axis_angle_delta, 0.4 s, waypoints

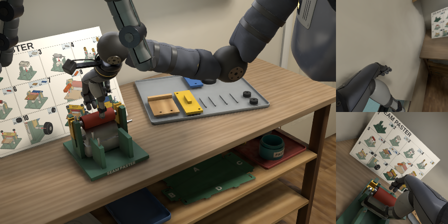R 598 -141 132, 1 1 -100, 67 -75 0, 46, tips 15 16 125, 23 77 126, 6 77 125, -10 40 64, -21 39 59. L 397 464 514, 0 0 -100, -100 0 0, 96, tips 15 12 123, 21 -106 124, 4 -106 125, -13 -107 122, -28 -104 102. Base. Camera 282 738 619, 12 -87 -48, -99 -12 -4

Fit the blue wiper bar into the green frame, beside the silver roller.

right position: 0.0 0.0 2.0; rotation: -0.39 0.83 -0.40 0.5; gripper: 4.7; thumb: 0.0 0.0 0.0; index: 0.0 0.0 0.0; middle: 0.0 0.1 0.0; ring: 0.0 0.0 0.1; little: 0.0 0.0 0.0
left position: 0.0 0.0 0.0
base: 0.0 0.0 0.0
